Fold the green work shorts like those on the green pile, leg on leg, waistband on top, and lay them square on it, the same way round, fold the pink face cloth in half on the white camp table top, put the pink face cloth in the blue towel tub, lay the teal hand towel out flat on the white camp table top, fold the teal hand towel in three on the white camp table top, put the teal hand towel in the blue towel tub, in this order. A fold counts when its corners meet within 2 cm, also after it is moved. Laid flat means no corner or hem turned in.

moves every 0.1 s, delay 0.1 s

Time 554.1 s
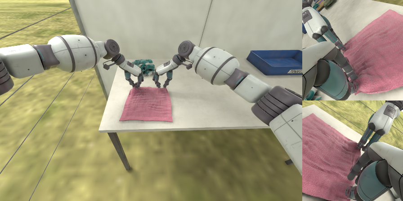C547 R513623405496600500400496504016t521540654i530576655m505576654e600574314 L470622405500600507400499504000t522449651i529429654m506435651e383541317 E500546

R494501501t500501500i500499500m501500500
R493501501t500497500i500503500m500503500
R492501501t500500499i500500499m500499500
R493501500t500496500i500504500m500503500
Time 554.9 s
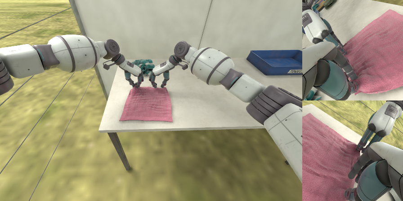C547 R508624406496600500400496504024t521536653i530580655m506580654e596574315 L470622405500600507400499504000t522449651i529429654m506435651e383541317 E500546

R499506500t500499500i500501500m500501500
R500508500t500496500i500504500m500504500
R500510500t500494500i500506500m500506500
R500508500t500490500i500509500m500509500
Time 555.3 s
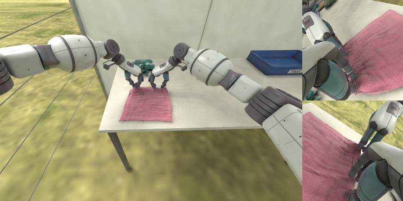C547 R507626406496600500400496504030t521533653i530583654m506583654e596576315 L470622405500600507400499504000t522449651i529429654m506435651e383541317 E500546

Rt500489500i500511500m500511500
Rt500489500i500510500m500510500
Rm500507500
hold
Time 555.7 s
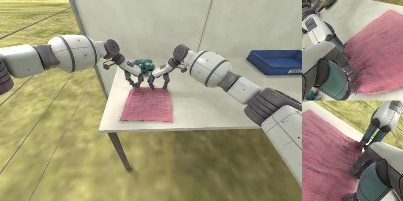C547 R507628406496600500400496504053t521521653i530595655m506595654e595577315 L470622405500600507400499504000t522449651i529429654m506435651e383541317 E500546

hold
R500501500
R500502500
R500503500
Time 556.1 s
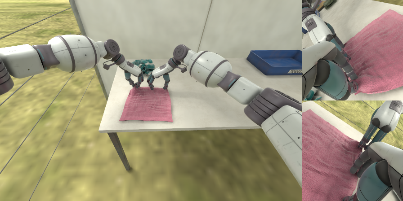C547 R507628406496600500400496504061t521517653i530598655m506599655e595577315 L470622405500600507400499504000t522449651i529429654m506435651e383541317 E500546

R500503500
R500504500
R500504500
hold
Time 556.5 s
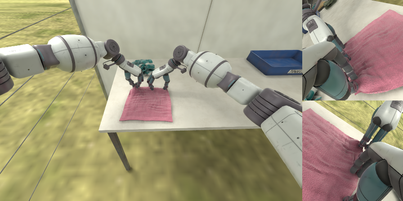C547 R507629406497600500400497504060t521518653i530598655m506599655e595577315 L470622405500600507400499504000t522449651i529429654m506435651e383541317 E500546

hold
Rt501500500
R500504500
Rt501499500
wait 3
R500504500499500500500
hold
R500503500500500500500t501499501
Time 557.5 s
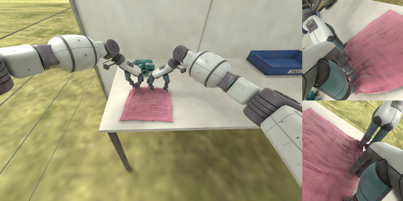C546 R507629406498600500400498504061t521517653i530598655m506599654e595577316 L470622405500600507400499504000t522449651i529429654m506435651e383541317 E500546

R500503499500500500500t501500500
Rt500505500i500497500m500498500
R499504500500500500500t501510499i500494499m500497499
Rt501513499i500492499m500496499
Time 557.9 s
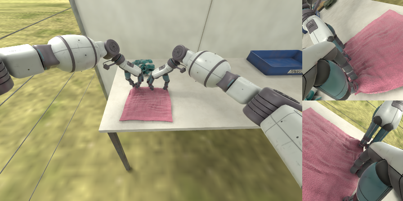C547 R507629406498600500400498504060t521518653i530598655m506598654e595576316 L470622405500600507400499504000t522449651i529429654m506435651e383541317 E500546

Rt501516498i500490499m500494499
Rt501513498i500491499m500494499
Rm500494500
R499503500t500503500i500496500m500496500
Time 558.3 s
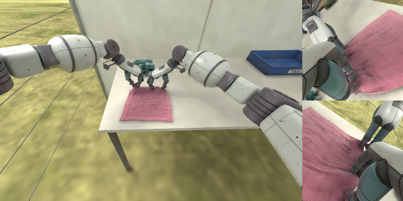C547 R507629406499600500400499504037t522533651i530588653m506592653e594576316 L470622405500600507400499504000t522449651i529429654m506435651e383541317 E500546

R499503500t500498501i500499501
R499504500t499496502i500501501m500498501
R500504500
Rt499496501
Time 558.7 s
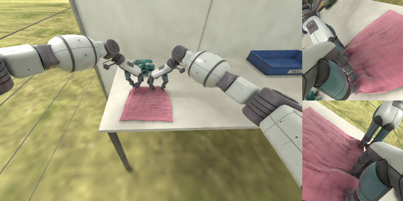C546 R506630406498600500400498504031t522535651i530585654m506588653e594577316 L470622405500600507400499504000t522449651i529429654m506435651e383541317 E500546

Rm500499500
Rt500495501i500502500m500501500
Rt500493501i500504500m500502500
R501504500t499492501i500505500m500503500
Rt499491501
